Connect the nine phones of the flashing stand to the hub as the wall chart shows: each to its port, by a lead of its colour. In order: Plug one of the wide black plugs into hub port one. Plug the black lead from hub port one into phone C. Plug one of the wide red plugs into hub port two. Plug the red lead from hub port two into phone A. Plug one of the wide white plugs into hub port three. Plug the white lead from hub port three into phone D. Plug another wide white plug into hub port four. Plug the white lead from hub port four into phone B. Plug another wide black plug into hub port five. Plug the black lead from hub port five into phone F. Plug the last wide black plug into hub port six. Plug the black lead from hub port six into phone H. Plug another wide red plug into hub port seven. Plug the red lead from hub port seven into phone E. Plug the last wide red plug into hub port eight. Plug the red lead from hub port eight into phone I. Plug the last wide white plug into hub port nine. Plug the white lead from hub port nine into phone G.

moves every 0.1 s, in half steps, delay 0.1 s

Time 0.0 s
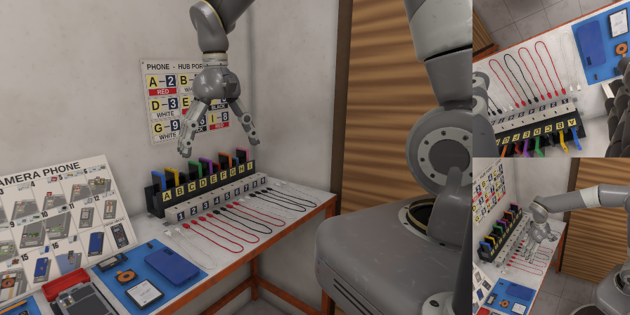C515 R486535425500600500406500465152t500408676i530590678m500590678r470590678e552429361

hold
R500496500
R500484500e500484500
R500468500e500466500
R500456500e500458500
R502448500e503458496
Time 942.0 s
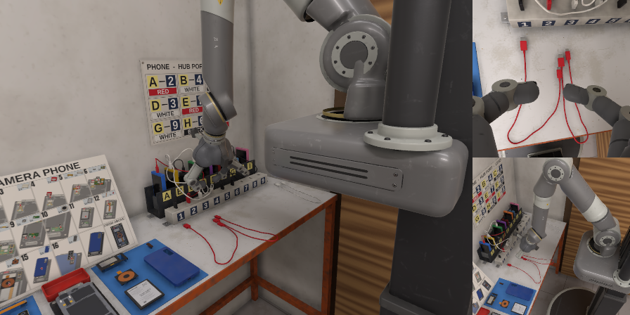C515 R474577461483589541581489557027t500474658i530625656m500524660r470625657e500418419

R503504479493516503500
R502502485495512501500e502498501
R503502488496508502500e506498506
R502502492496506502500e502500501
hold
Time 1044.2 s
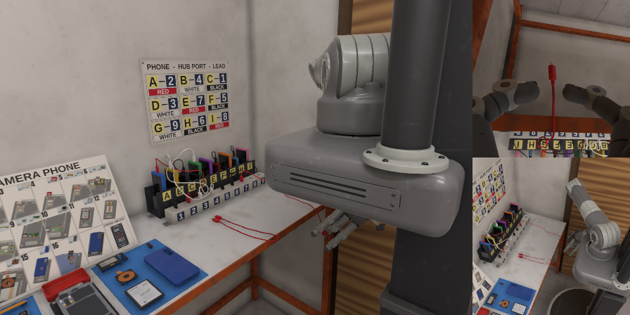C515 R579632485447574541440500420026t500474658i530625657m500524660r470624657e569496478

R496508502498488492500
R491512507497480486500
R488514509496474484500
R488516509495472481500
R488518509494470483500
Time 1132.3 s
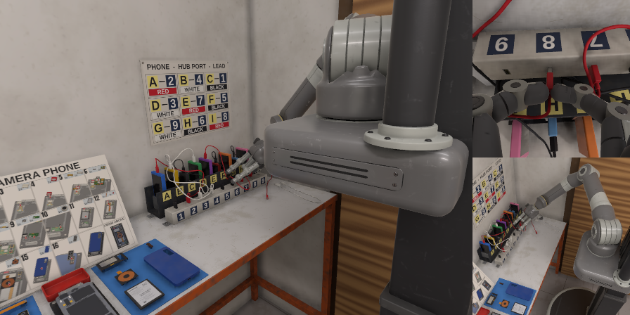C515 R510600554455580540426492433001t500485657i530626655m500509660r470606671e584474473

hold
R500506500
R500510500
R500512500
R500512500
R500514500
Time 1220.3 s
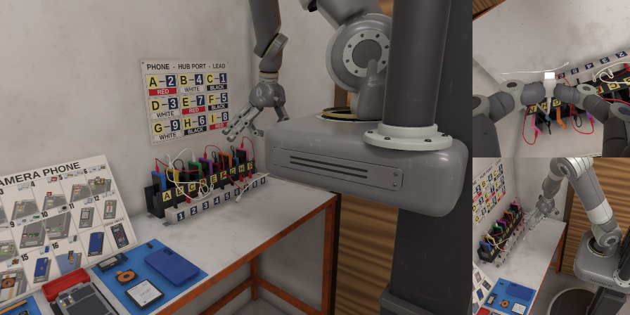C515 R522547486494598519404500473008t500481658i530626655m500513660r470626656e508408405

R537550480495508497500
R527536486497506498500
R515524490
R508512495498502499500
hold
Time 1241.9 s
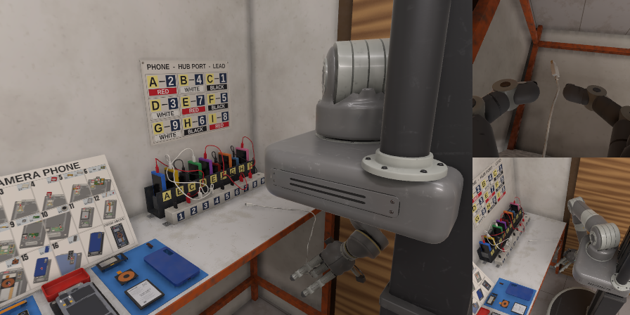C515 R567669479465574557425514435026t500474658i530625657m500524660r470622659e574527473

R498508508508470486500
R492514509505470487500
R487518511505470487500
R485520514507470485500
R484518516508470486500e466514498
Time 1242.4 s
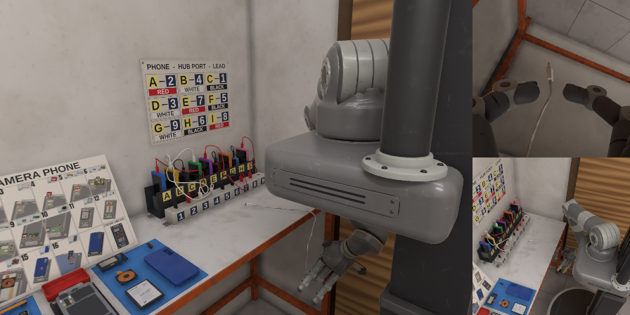C515 R565673481458575550450527418026t500474658i530625657m500524660r470622659e564530474

R486518512507470488500e483510497
R489514510505478491500e497504498
R493508508503486495500e503502499
R496504502
R499500502501498498500
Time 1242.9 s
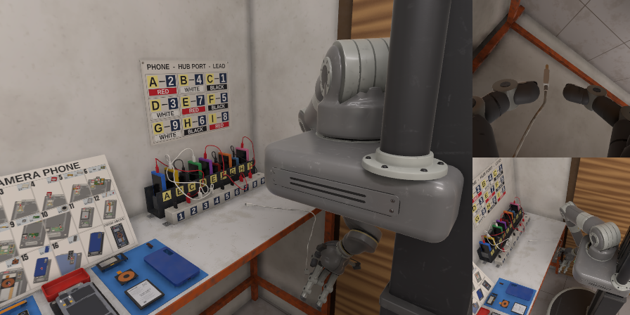C515 R562677484454577545472535411026t500474658i530625657m500524660r470622659e560533473

hold
hold
R496504502e507500500
R491510507e510500499
R487514513498498499500e510500499
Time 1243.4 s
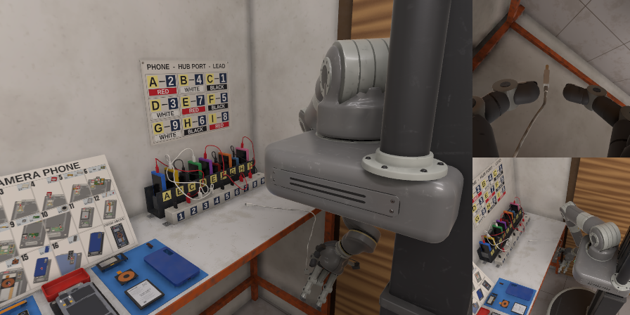C515 R561677485454577545472536411026t500474658i530625657m500524660r470622659e560533473

R484514516e503502499
R486508512
R491504507e504496500
R495502504e509496501
hold
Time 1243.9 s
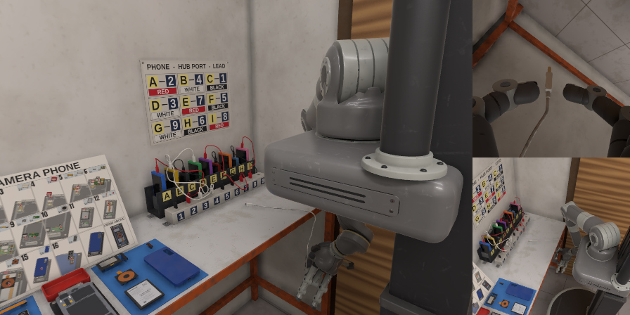C515 R558680488454577544473535410026t500474658i530625657m500524660r470622659e562533473

hold
hold
Rt500505500m500495500r500502498
hold
Rm500495500
Rt500503500m500495500r500503497
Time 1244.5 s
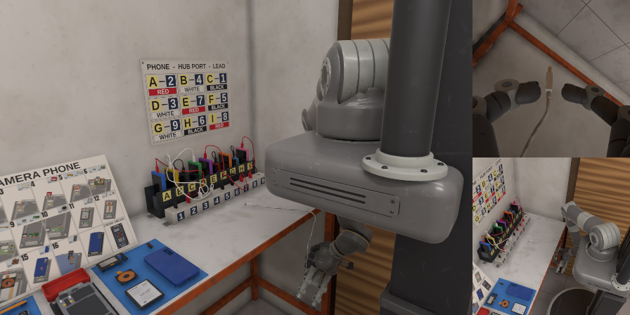C515 R558680488454577544473535410021t500477658i530625657m500521660r470621660e562533473

Rt500503500m500495500
Rt500503500m500495500
Rt500504500m500495500
Rt500504500m500495500
Rt500504500m500495500
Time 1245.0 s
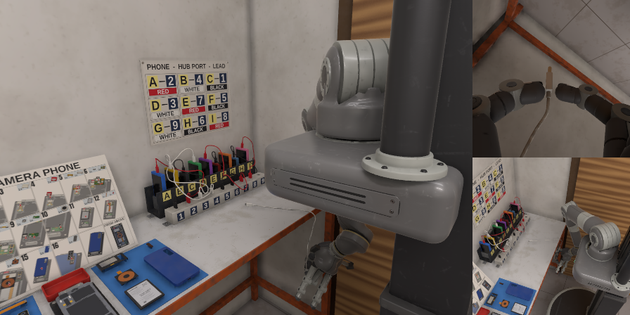C515 R558680488454577544473535410010t500481658i530625657m500514660r470621661e562533473

Rt500504500m500495500
Rt500502498m500496497
Rt500506495i500496504m500488492r500501499
Rt500511492i500493506m500481487r500497502
Rt500513492i500493506m500480487r500494505
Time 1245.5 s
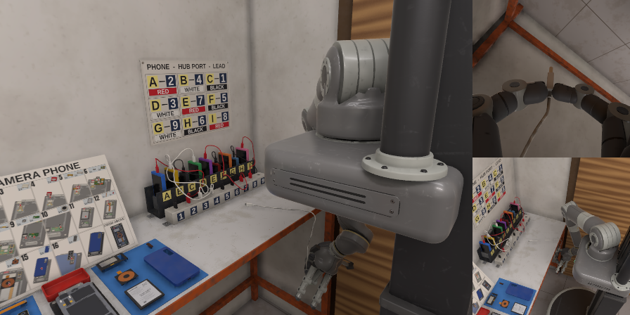C515 R558680488454577544473535410003t500484658i530624657m500510660r470620661e562533473

Ri500492506m500479487r500493505
Rt500513493i500492506r500495503
Ri500492506r500496503
Ri500492505m500479486r500493504
Rt500514492i500492505r500493504
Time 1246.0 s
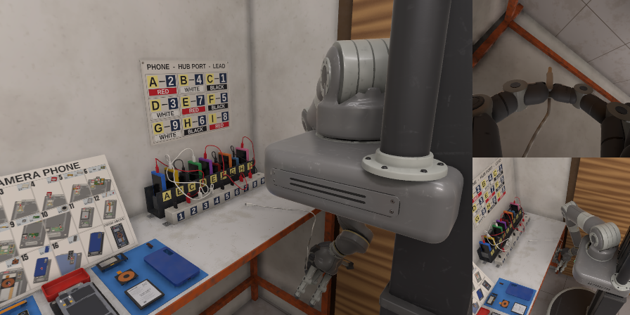C515 R558680488454577544473535410001t500485657i530613667m500509659r470610668e562533473

Ri500511492r500508494
Ri500512491
Ri500512491m500478486r500513491
Ri500509492r500510492
Ri500508493r500509493
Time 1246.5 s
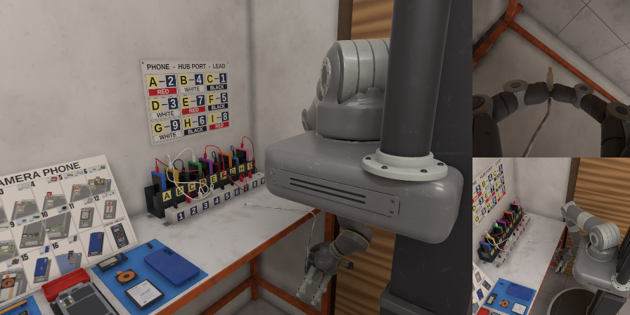C515 R558680488454577544473535410001t500485657i530618662m500510660r470616664e562533473

Rr500508493
hold
hold
hold
hold
R503488499
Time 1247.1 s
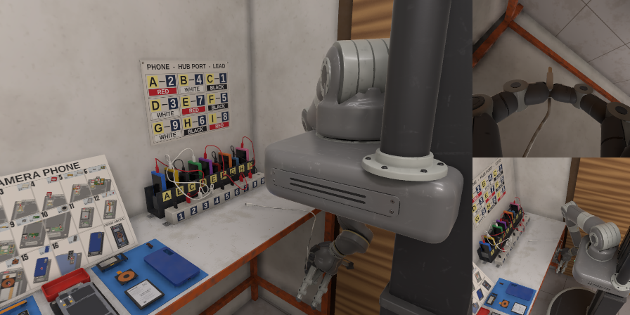C515 R558680488454577544473535410001t500485657i530626656m500510660r470626656e562533473

R505476496
R508462491
R509452489
R511446490
R512446488
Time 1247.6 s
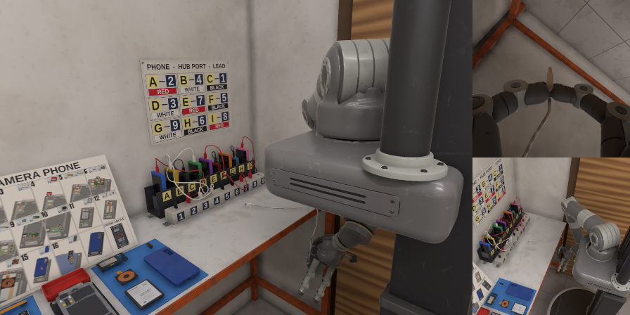C515 R560670486454577544473535410001t500485657i530626656m500510660r470626656e563526475

R512446488
R511448490
R511448490
R512448488
R512448488
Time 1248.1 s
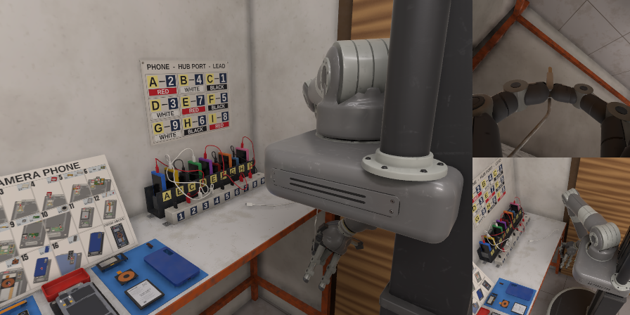C515 R563655483455578544473535410001t500485657i530626656m500510660r470626656e564513478

R509448489
R507460492
R505472496
R502486497
hold
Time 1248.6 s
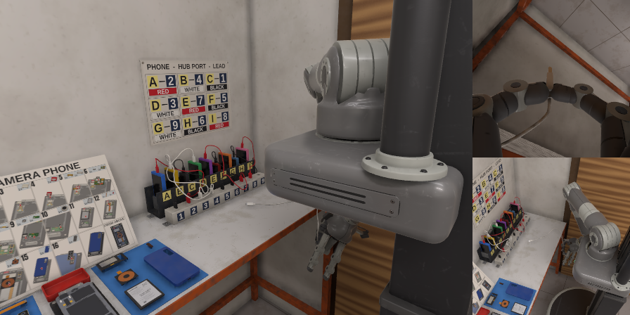C515 R565644480454577544473535410001t500485657i530626656m500510660r470626656e565502479

hold
hold
hold
hold
hold
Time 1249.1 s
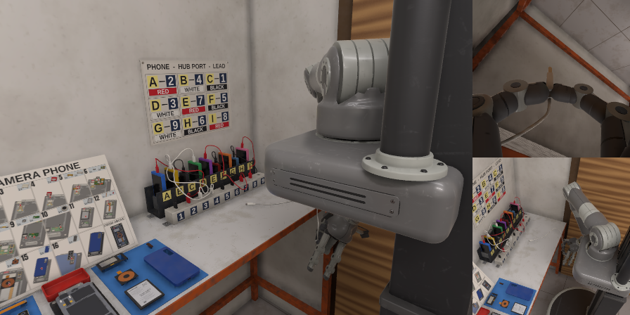C515 R565644480454577544473535410001t500485657i530626656m500510660r470626656e565502479

R500494500
R500482500e503480499
R500468500e503466499
R502462501e500462500
R500470500e500470500
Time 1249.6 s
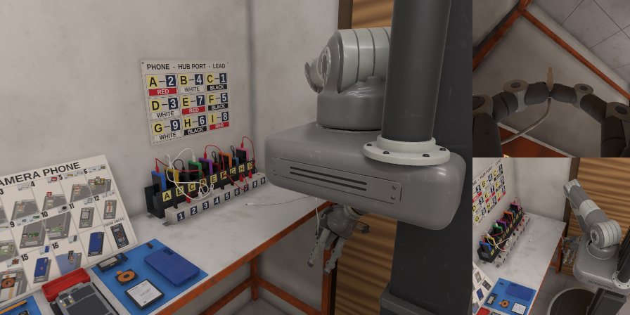C515 R565639480454577544473535410001t500485657i530626656m500510660r470626656e565497478

R500484500
hold
R500498500
hold
hold
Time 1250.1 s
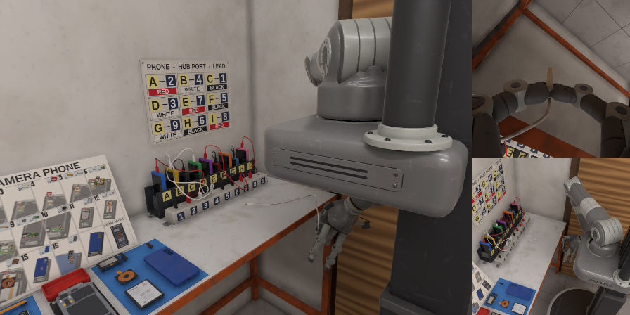C515 R565636480454577544473535410001t500485657i530626656m500510660r470626656e565493479

R500488500
R500474500
R498456499
R498438499
R500424500
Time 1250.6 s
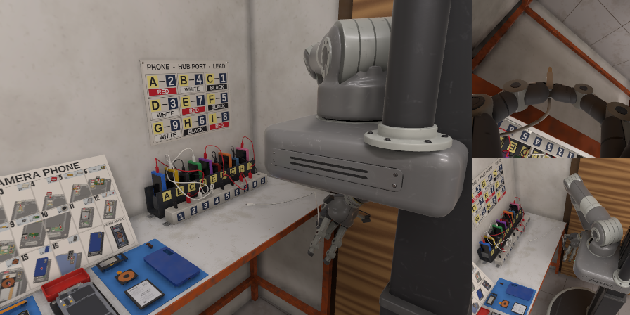C515 R565628480454577544473535410001t500485657i530626656m500510660r470626656e564488479

R500416500
R500422500497504501500
R500436500495510501500
R500456500491518504500
R499472502488524504500
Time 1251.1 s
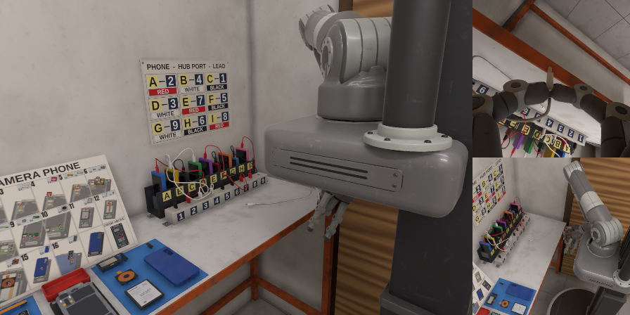C515 R566608480457579544467532411001t500485657i530626656m500510660r470626656e560467476

R499484502486528503500
R500490500485530502500
R500492500485532502500
R500492500486532503500
R500492500486532503500
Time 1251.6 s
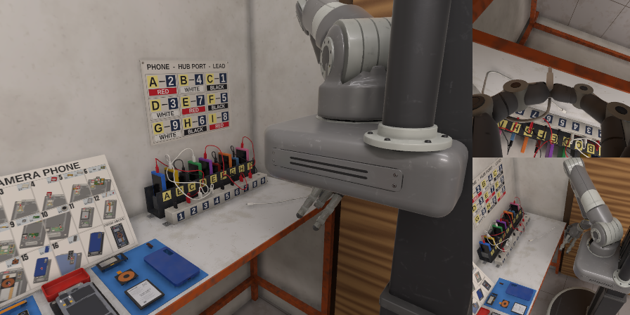C515 R566604480467583544442519421001t500485657i530626656m500510660r470626656e557457473

R499492502487534502500
R500492500487534502500
R500492500489534503500
R500492500489534503500
R500492500490534501500
